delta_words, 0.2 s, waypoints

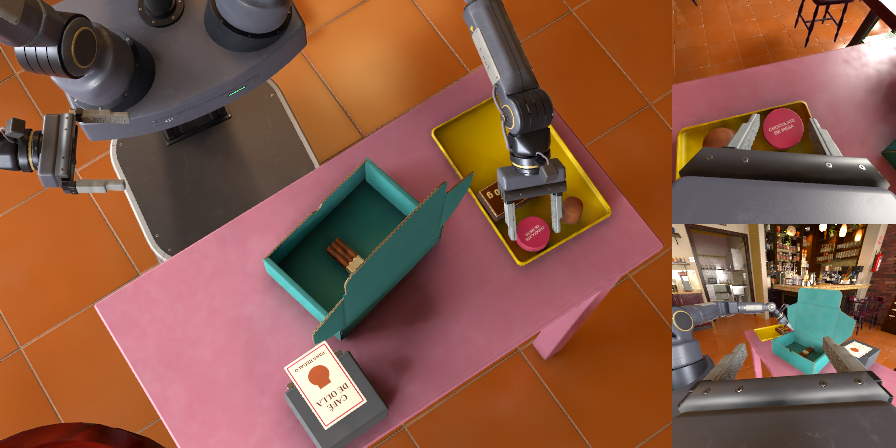R -378 1523 660, 100 7 2, 2 -9 -100, 110. L 315 1775 611, 12 71 -69, -98 -1 -18, 69. Base. Camera 1813, -2 94 33, 100 2 0

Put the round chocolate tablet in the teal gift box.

R right 0 tipaway 0 L right 1 down 8 near 3 tipaway 0
